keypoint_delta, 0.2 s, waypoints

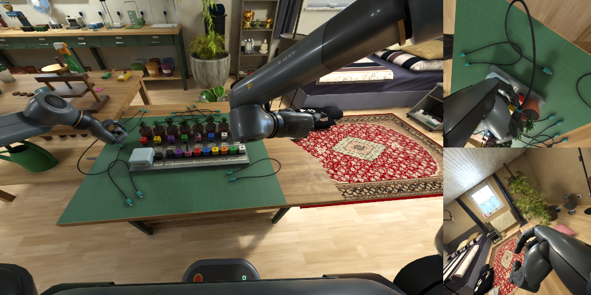R 233 263 378, 41 35 84, 90 1 -44, 5, tips 17 31 107, 25 62 109, 6 44 75, -13 40 66. L -400 404 472, 38 40 83, -23 -83 51, 0, tips 17 -36 107, 25 -58 109, 6 -45 63, -14 -43 56. Base. Head -1 47. Camera 527, 0 74 68, 100 0 0

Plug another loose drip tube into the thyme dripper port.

R501500500494499501502499497t499500500i500500501m500500500r500500499 L502499503528493489517496493t502492497i499508495m500500500r500500500 B500500500
